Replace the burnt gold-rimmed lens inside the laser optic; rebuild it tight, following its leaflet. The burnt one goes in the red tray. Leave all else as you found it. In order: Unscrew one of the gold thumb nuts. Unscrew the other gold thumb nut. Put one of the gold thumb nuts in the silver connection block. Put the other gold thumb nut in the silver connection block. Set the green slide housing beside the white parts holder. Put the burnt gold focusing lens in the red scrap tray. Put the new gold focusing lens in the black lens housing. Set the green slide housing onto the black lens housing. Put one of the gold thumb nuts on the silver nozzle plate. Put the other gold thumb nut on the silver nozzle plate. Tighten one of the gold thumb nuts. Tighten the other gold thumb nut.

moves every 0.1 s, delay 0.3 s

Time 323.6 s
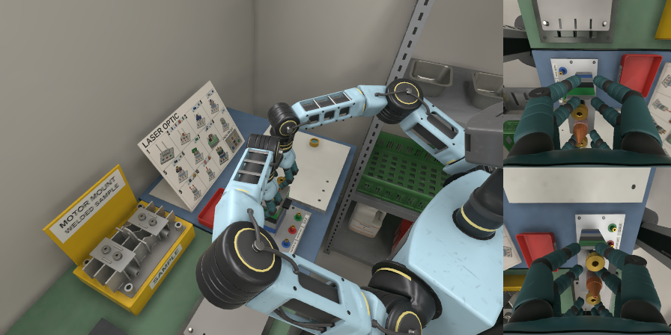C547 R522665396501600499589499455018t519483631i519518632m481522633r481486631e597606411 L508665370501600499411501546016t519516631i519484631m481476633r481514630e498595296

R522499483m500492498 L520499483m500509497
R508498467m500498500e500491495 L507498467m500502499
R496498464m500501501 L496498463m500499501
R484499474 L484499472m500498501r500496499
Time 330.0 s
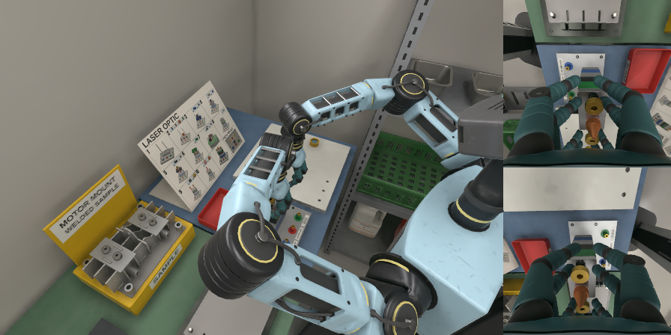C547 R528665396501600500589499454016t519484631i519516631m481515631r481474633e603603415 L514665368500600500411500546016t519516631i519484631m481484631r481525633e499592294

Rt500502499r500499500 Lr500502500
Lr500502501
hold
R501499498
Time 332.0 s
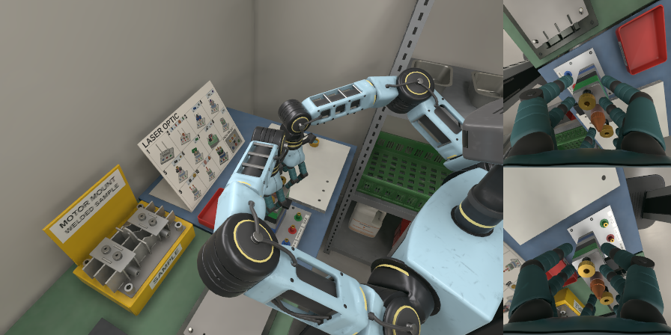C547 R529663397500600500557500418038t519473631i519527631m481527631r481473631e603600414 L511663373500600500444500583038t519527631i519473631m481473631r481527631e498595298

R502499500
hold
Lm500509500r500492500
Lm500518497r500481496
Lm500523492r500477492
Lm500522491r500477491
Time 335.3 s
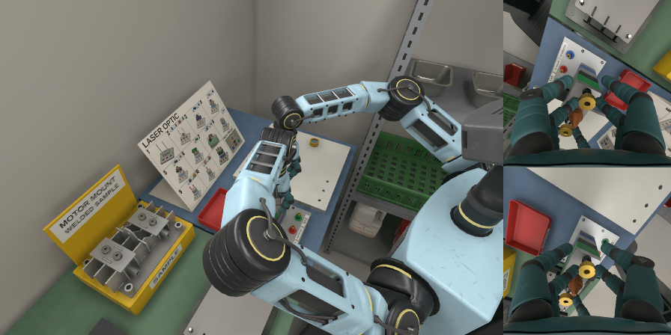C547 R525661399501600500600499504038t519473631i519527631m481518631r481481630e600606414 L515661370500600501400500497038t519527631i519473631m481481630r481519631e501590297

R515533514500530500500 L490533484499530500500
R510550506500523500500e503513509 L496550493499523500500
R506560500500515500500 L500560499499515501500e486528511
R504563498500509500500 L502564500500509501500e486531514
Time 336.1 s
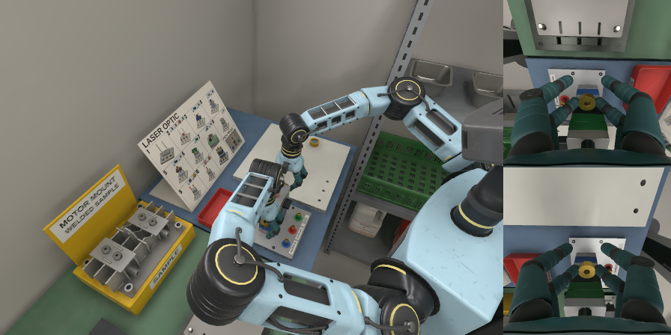C547 R531683406500600500590500456038t519473631i519527631m481518631r481481630e605610420 L510683364500600499410500544038t519527631i519473631m481481630r481519631e493603292

R502528499 L502528500e495520505
R502519500 L502518500e496517502
L501510500
R501504499
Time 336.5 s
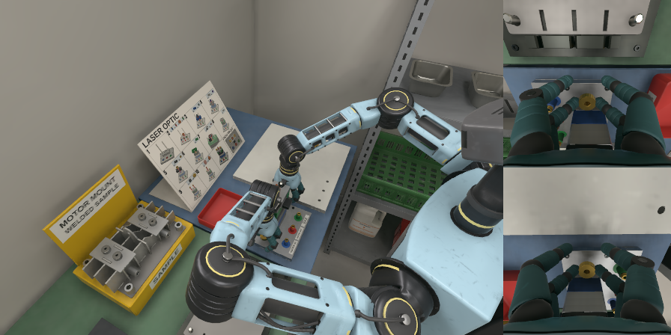C547 R532700406501600500589499455038t519473631i519527631m481518631r481481630e602619421 L510700363500600500411501546038t519527631i519473631m481481630r481519631e490612296

hold
hold
hold
R501500500m500489496r500511496 Lm500511496r500489496
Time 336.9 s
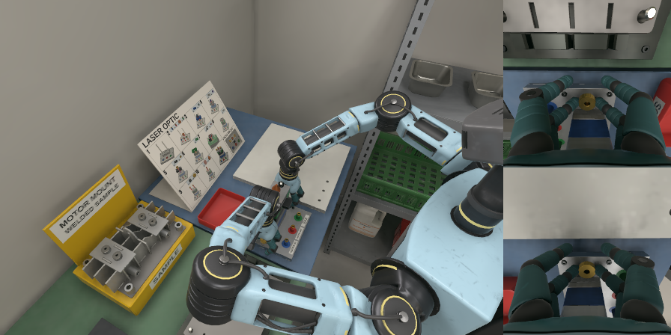C547 R532704406500600500589500455038t519473631i519527631m481518631r481481630e602621421 L510704363500600500411500545038t519527631i519473631m481481630r481519631e489617297

Rm500499500r500499500 L501500500500501500500m500501500r500501500
Rt500498500i500502500m500502500r500498500 Lt500502500i500498500m500498500r500502500
Rt500495500i500505500m500504500r500496500 L501500500500500500500t500505500i500495500m500496500r500504500
Rt500489500i500511500m500517500r500485500 Lt500511500i500489500m500485500r500515500
R501498500t500486501i500514500m500526500r500475500 L501498499t500514500i500486500m500475500r500525500
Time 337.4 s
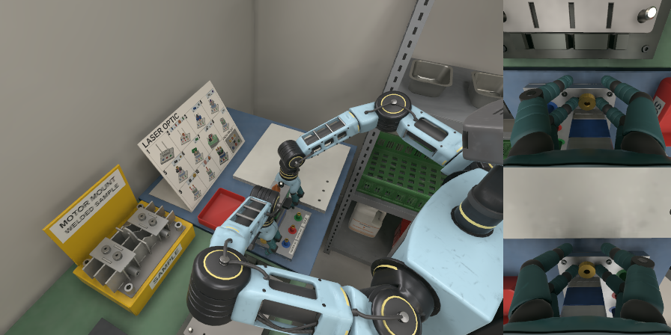C547 R532704406500600500589500455038t519472631i519527631m481519631r481479631e602621421 L510704363500600500411500546038t519527631i519473631m481480631r481520631e489617297

R501487500t500491500i500511500m500527499r500474499 L501488499t500510500i500490500m500474499r500527499
R502475500m500523498 L501475499i500494500m500486500r500517499
R502460500m500507499r500497500 L501460500m500498500r500503500
R501450500m500497501r500504501 L501450500r500496501
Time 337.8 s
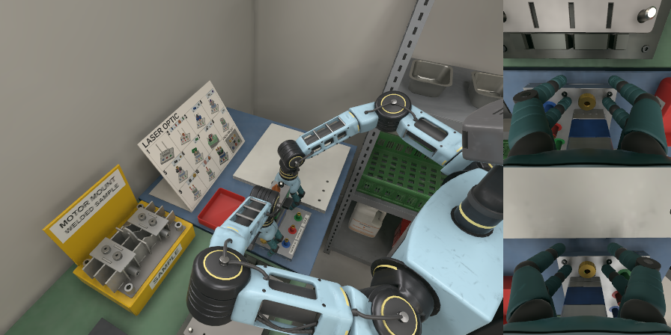C547 R531703406500600500589500455062t519460631i519538631m481535631r481463631e602621421 L510703363500600500411500546062t519539631i519462631m481463631r481537631e489617297

R499446500m500493501 L500445501m500504501
R498447498 L501447503m500502500
R495459492 L504459509e506483505
R493472486r500501500 L507473515r500499500
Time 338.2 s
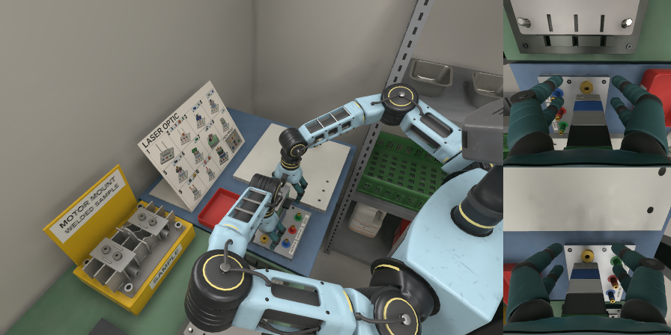C547 R531690406500600500589500455067t519458631i519542631m481547631r481455631e604616421 L510690363500600501411500545068t519542631i519458631m481456631r481544631e489613293

R492486482m500499500 L510485519
R492494481 L511493519
R494498486 L508497513
L505499507
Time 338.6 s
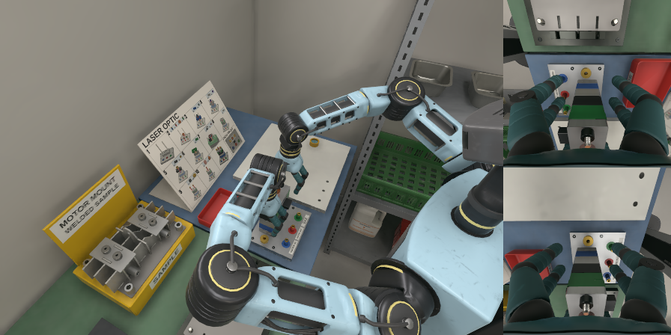C547 R529677403500600500589500455067t519458631i519542631m481543631r481457631e604610419 L511677367500600501411500546068t519542631i519458631m481458631r481543631e491607293

hold
hold
hold
Lm500508500r500492500
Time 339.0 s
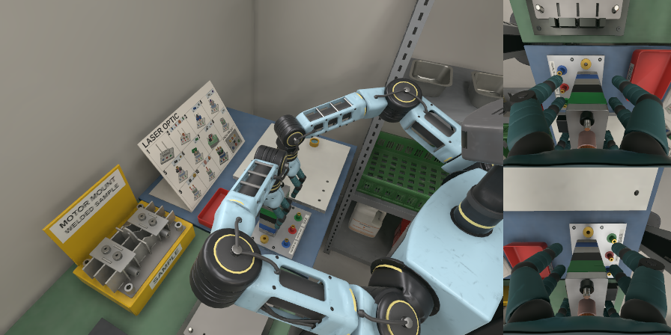C547 R527676399500600500589500455067t519458631i519542631m481543631r481458631e601609416 L513676371500600500411500546068t519542631i519458631m481458631r481542631e492606299

Lm500518501r500481501
Lm500521499r500478499
Lm500520498r500479497
Lm500524495r500476495
hold
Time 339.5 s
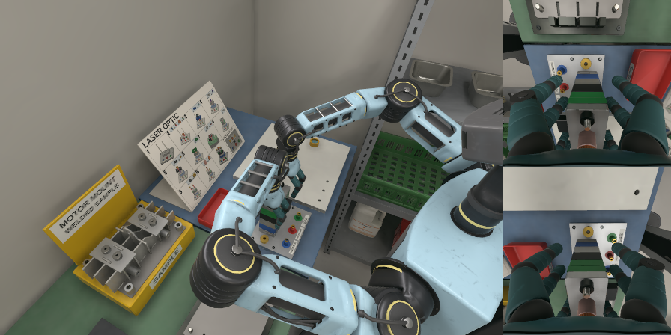C547 R527676399500600500589500455067t519458631i519542631m481543631r481458631e601609416 L513676371500600500411500546068t519542631i519458631m481466632r481534632e492606299

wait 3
Rm500483500r500517500
Rm500485502r500516502
Rm500479499r500522498
Rm500478496r500524495
R502500499m500476495r500524495
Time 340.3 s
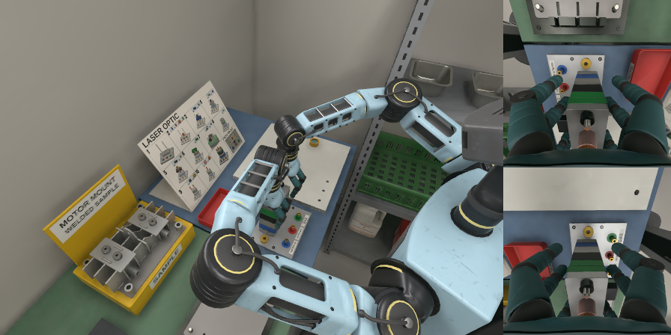C547 R527676399500600500589500455067t519458631i519542631m481536631r481464632e601609416 L513676371500600501411500546068t519542631i519458631m481467632r481534632e492606299

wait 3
Rm500478495
hold
hold
R502495500 L501495499
R502490500 L501489499
R501481499 L501481499
R501473499 L502473499
R502464499 L502464500
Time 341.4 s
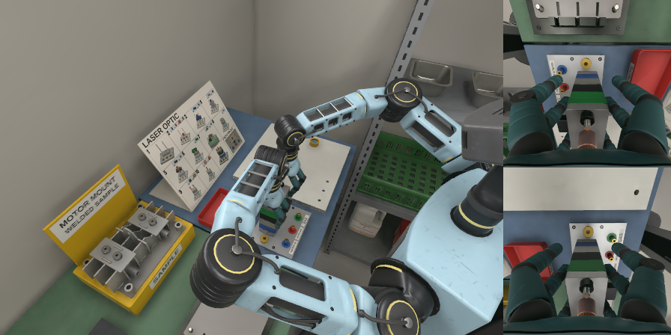C547 R527676399500600500589500455067t519458631i519542631m481532632r481466633e601609416 L513676371500600500411500546068t519542631i519458631m481467632r481534632e492606299

R503460501 L503459501
R506460508 L506460509
R511466518 L511466519
R519478534 L519478534
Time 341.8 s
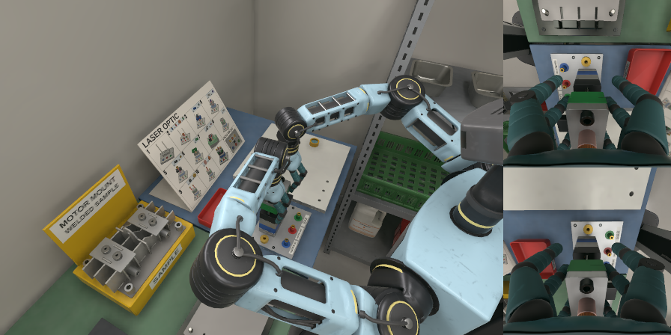C547 R527668399500600500589500455067t519458631i519542631m481532632r481466633e602606415 L513668371500600500411500546068t519542631i519458631m481467632r481534632e493604297

R526489547e525497517 L526490547e519491548
R529497554e528500519 L529497554e523495555
R529499555 L530500555e527499556
R530499554 L530500554
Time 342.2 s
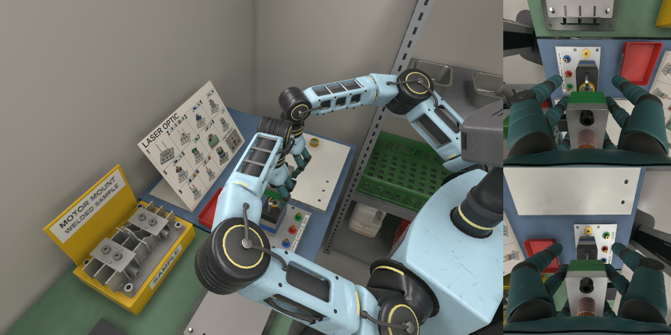C547 R529657404500600500589500455067t519458631i519542631m481532632r481466633e606602417 L515657376500600500411500546068t519542631i519458631m481467632r481533632e496599303

R530499554 L530500554
R530500554 L530501555
R529504554 L529505554
R526516548 L526517548
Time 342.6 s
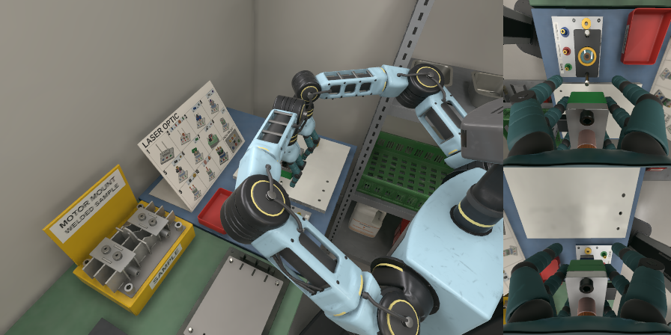C547 R539656423500600499589500455067t519458631i519542631m481532632r481466633e616603423 L525656395500600499411501546068t519542631i519458631m481467632r481533632e505598322

R521530539 L521532538
R513545523 L513546523
R506553510 L506555510
R502558502e497522506 L501560502
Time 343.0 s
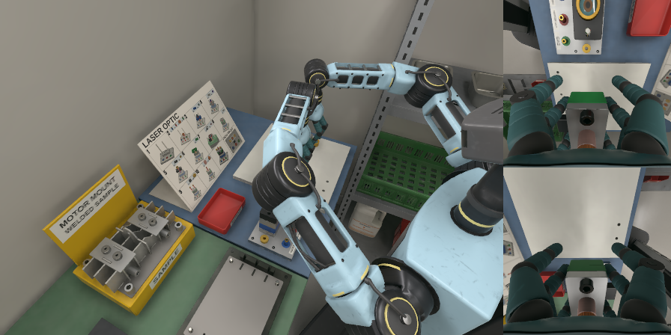C547 R549658441500600499589500455067t519458631i519542631m481532632r481466633e625606428 L535658414500600499411501546068t519542631i519458631m481467632r481533632e519603339

R501559499e495523505 L500561498
R501558498e493524504 L500560498
R501555498e492525503 L501556498
R501544498e493519501 L500545497
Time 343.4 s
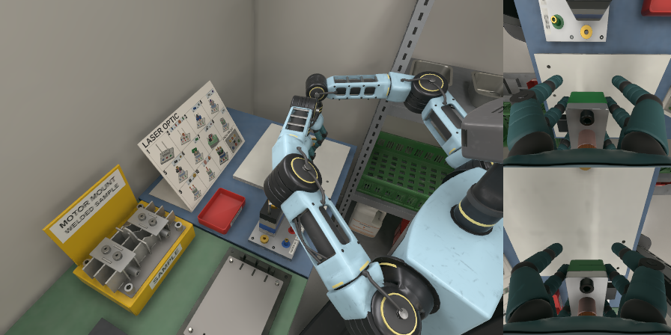C547 R552676448501600499589499455067t519458631i519542631m481532632r481466633e627613431 L538676421500600499411501545068t519542631i519458631m481467632r481533633e523613346

R500531498 L500532497
R500520497 L500521497
R501514497 L500514497
R501508498 L500508497
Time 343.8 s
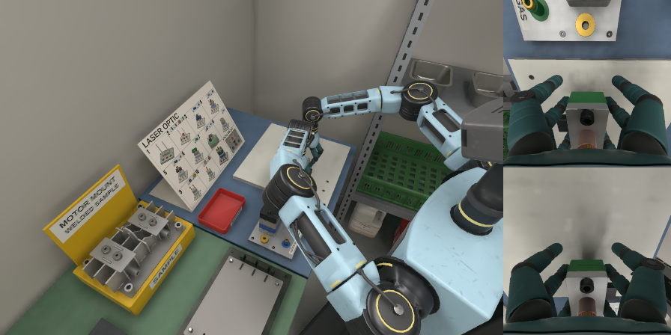C547 R552696448501600499589499455067t519458631i519542631m481533632r481466633e625621432 L538696421500600500411500545068t519542631i519458631m481467632r481534633e522622348

L500503498
hold
hold
L500501498m500523495r500477495
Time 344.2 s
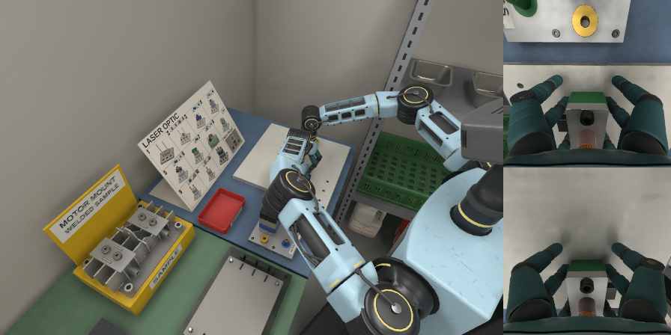C547 R552702448500600500589499455067t519458631i519542631m481532632r481466633e624623432 L538702420500600500411500546068t519542631i519458631m481467632r481533633e522625348

Lt500504501i500496501m500515499r500484499
Lt500512501i500488501m500497502r500502502
Lt500519501i500481501m500478502r500522502
Lt500519499i500480499m500469498r500531498
Lm500472497
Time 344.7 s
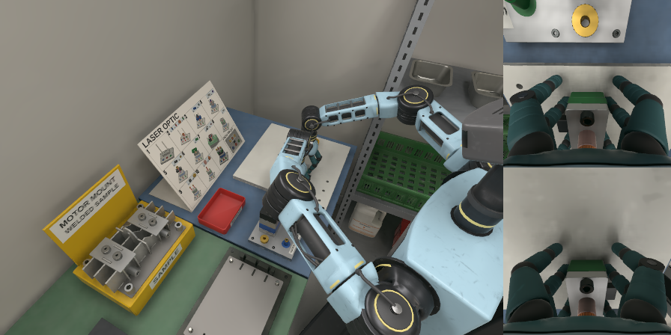C547 R552702448500600500589500455067t519458631i519542631m481532632r481466633e624623432 L538702420500600501411500546073t519545632i519456632m481467633r481534633e522626348

L500499499r500516496
hold
hold
R500500499m500478495
